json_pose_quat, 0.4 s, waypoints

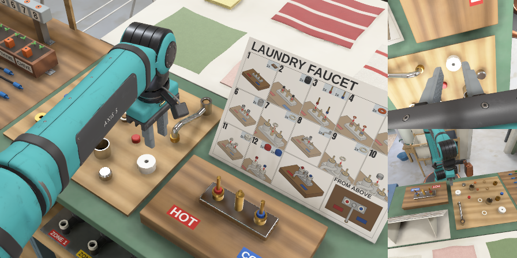R 559 56 151, 0 -1 -100, -99 13 0, 32. Camera 4 -327 873, 61 32 -72, 47 -88 0
{"arm": {"position": [0.559, 0.056, 0.151], "rotation": [0.004, 0.660, -0.751, 0.003], "gripper": 0.032}}

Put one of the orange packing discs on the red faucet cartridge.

{"arm": {"position": [0.581, 0.232, 0.119], "rotation": [0.000, 0.660, -0.751, 0.000]}}
